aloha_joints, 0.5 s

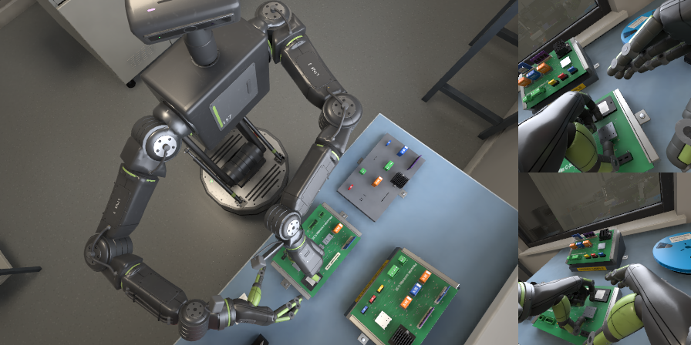R joints 27 69 -20 98 115 -49 22, 498 -282 104, -2 85 -53, 100 3 1, 96, tips 15 -12 123, 21 106 124, 4 106 125, -13 107 122, -28 104 102. L joints 89 -14 -91 67 -128 78 -91, 509 -212 40, 0 -14 -99, -100 1 0, 22, tips 17 -21 106, 16 -73 108, 6 -43 74, -10 -40 66, -21 -39 59. Torso joints 337. Base. Camera 433 -226 842, -23 17 -96, 74 67 -6
[1.548, -0.253, -1.586, 1.176, -2.226, 1.356, -1.595, 0.23, 0.017, -0.021, 0.106, 0.016, -0.073, 0.108, 0.006, -0.043, 0.074, -0.010, -0.040, 0.066, -0.021, -0.039, 0.059, 0.470, 1.198, -0.343, 1.716, 2.012, -0.858, 0.378, 1.00, 0.015, -0.012, 0.123, 0.021, 0.106, 0.124, 0.004, 0.106, 0.125, -0.013, 0.107, 0.122, -0.028, 0.104, 0.102, 0.337, 0.000, 0.000, 0.000]

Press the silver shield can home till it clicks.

[1.523, -0.257, -1.609, 1.165, -2.242, 1.334, -1.586, 0.08, 0.017, -0.029, 0.106, 0.018, -0.061, 0.106, 0.006, -0.043, 0.074, -0.010, -0.040, 0.066, -0.021, -0.039, 0.059, 0.473, 1.195, -0.345, 1.711, 2.011, -0.861, 0.377, 1.00, 0.015, -0.012, 0.123, 0.021, 0.106, 0.124, 0.004, 0.106, 0.125, -0.013, 0.107, 0.122, -0.028, 0.104, 0.102, 0.337, 0.000, 0.000, 0.000]
